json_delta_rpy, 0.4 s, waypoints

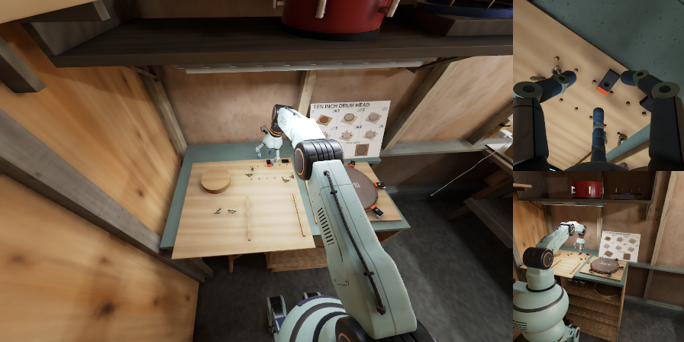R 680 89 64, -1 20 -98, 0 -98 -20, 68, tips 0 -42 147, 36 21 147, -36 21 147. Base. Head -5 50. Camera 49 203 707, 64 -6 -77, -9 -100 0

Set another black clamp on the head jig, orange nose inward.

{"arm": {"position": {"x": 0.6, "y": 6.8, "z": -37.8}, "rotation": {"roll": 0.3, "pitch": -0.2, "yaw": -0.2}, "thumb": {"thumb_x": 0.0, "thumb_y": -0.1, "thumb_z": 0.0}, "index": {"index_x": 0.3, "index_y": 0.1, "index_z": 0.0}, "middle": {"middle_x": 0.2, "middle_y": -0.2, "middle_z": -0.1}}, "base": {"forward": 0.0, "left": -0.2, "turn_left": 0.0}, "head": {"pan": 0.1, "tilt": 0.0}}
